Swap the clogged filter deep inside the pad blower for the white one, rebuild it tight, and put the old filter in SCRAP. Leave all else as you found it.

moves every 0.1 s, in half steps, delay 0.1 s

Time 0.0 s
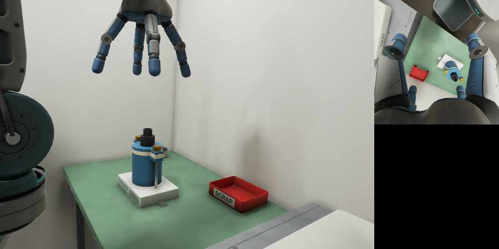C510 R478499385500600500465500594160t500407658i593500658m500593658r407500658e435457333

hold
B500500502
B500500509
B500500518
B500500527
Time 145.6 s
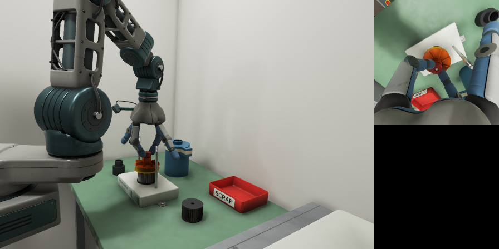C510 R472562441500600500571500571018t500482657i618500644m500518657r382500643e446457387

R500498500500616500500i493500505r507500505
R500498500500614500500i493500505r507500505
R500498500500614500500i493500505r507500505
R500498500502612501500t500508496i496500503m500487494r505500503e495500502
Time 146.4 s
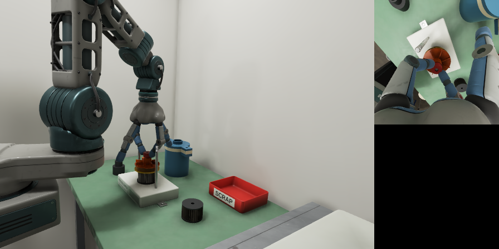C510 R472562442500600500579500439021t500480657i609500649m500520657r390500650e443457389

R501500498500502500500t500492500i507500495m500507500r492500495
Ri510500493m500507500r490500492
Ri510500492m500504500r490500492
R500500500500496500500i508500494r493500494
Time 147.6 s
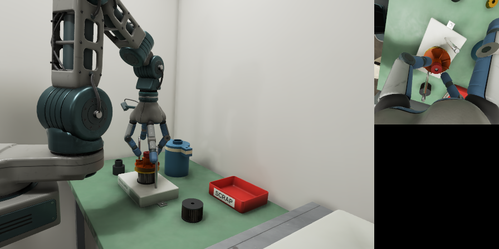C510 R472562442500600500593500538037t500472657i624500638m500528657r376500638e445457388

R500502500500386500500
R500500500500384500500t500505500m500495500
R500500500500384500500t500503500m500499500
R500500500500390500500t500504498i499500501m500493497r501500501
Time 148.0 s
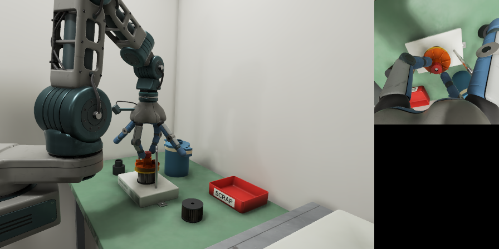C510 R472562442500600500533500594033t500474657i624500638m500526657r376500638e447457387

R500500500500408500500t500504500i500500499m500496500r500500499
R500500500500438500500i500500499m500497501
R500500500500488500500i501500499r499500499
R500500500500536500500t500504501m500497501
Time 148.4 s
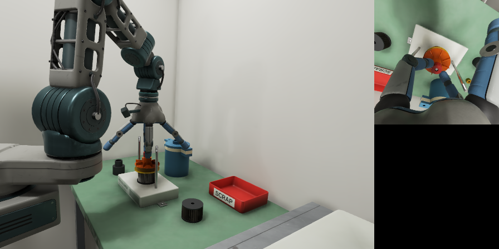C510 R472562442499600500477500597024t500478657i623500638m500522657r377500638e447458386

R500500500500578500500t500504500m500495500
R498500499498602499500t500503499i499500501m500495498r501500501e500500500
R500500500500614500500t500506496i494500505m500489494r506500505
R500500500500616500500t500511494i493500506m500483491r507500506
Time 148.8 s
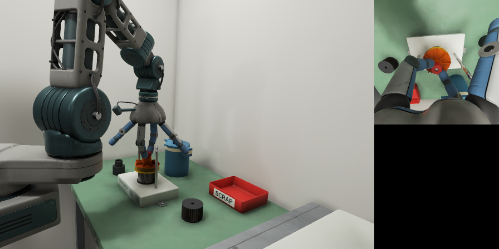C510 R472562441500600500525500597021t500480658i624500638m500520658r376500638e447457386

R499500502500616500500t500511494i493500506m500483491r507500506
R499498502500616500500i493500505m500483491r507500505
R500498500500616500500i493500505r507500505
R500498500500614500500i493500505r507500505
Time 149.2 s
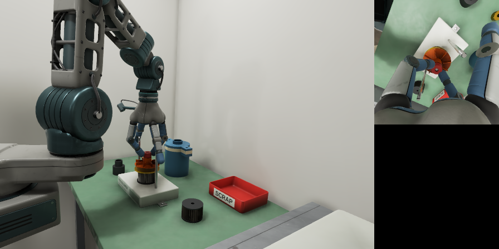C510 R472562441500600500594500535018t500481656i616500645m500519657r385500645e446457387

R500498500500614500500i493500505r507500505
R500498500500612500500t500508497i495500503m500487494r505500503
R499498502500592500500t500503499i501500499m500496498r499500499
R500498500500562500500t500499500i504500497m500501500r496500497e498500499
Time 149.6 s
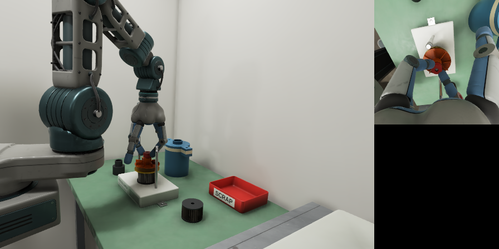C510 R472562441500600500590500456019t500481657i608500650m500519657r392500650e444457389

R500498500500512500500t500497500i505500497m500503500r495500497
R500500500500464500500t500495500m500504500
R500500500500424500500t500492500i507500495m500507500r493500495
R500500500500398500500t500494500i508500494r492500494
